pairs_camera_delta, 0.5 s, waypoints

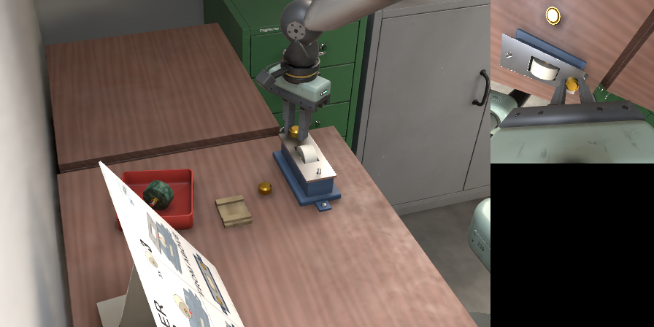R 98 -65 1231, 0 79 61, -74 -42 54, 23. Camera 774, 0 -79 -61

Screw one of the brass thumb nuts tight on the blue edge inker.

position x=+0 y=+0 z=+0 rotation rx=+0.0 ry=+29.6 rz=+23.0 grip=-23
